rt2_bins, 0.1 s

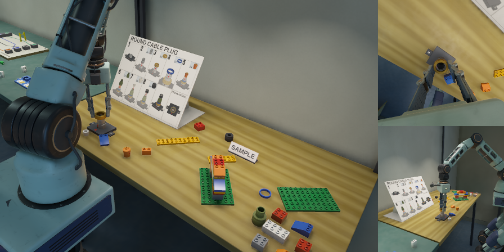R 437 317 82, 0 0 -100, 71 -71 0, 42. Base. Camera -255 -509 661, 73 45 -52, 56 -83 6

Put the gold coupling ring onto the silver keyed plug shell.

0 128 128 126 128 128 111 189 128 128 128
